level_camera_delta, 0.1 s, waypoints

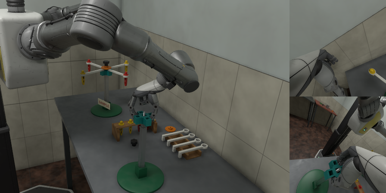R 16 432 840, -1 100 0, -95 -1 31, 43, tips 14 21 134, 25 79 135, 7 80 135, -11 47 60. L -163 273 1638, 0 100 0, -80 0 -60, 104, tips 9 10 133, 25 -112 135, 7 -113 135, -11 -113 131. Base. Camera 705, 2 39 92, 100 -5 0

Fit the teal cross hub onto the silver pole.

R499512499499500500486t497526494i500488497m499487496r500499501 L499500500500500500500 B500500500
